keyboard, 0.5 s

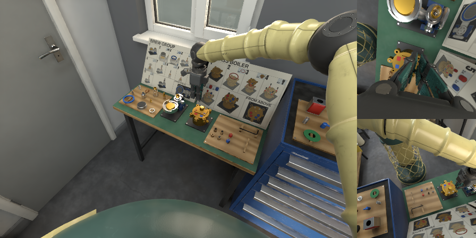R 94 579 691, 0 100 -2, 49 2 87, 8. Camera 1472, 0 74 67, 100 0 0

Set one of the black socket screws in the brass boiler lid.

> a5 f29 w12 e2 x8
